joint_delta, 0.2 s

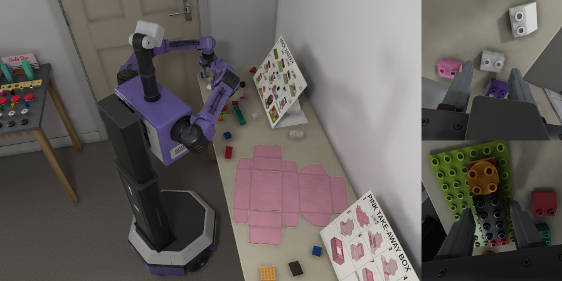R joints 113 -15 46 67 116 70 -20, 500 94 43, 0 -1 -100, 86 -50 0, 47. L joints 83 47 91 77 -62 -102 -44, 590 298 46, 0 0 -100, -96 27 0, 48. Torso joints 682. Base. Camera -523 -1130 1479, 41 53 -74, 76 -65 -5

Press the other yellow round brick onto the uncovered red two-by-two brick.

R521507510510503515499500 L500500500501500500500500 B500500500
